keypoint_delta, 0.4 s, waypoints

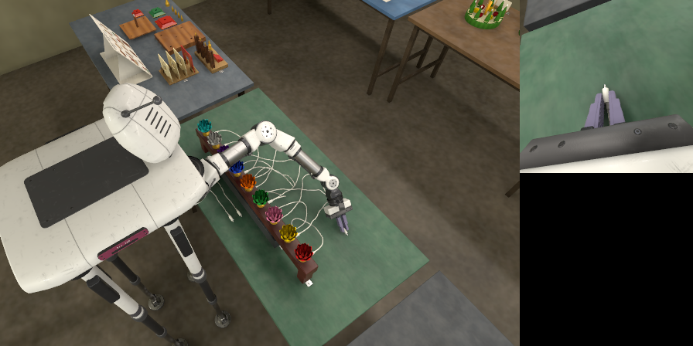R 342 1432 691, 31 70 -64, -90 0 -44, 10. Base. Camera 2248, -2 82 57, 100 2 0

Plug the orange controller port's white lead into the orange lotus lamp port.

R470391565458456443473457462 B500500500
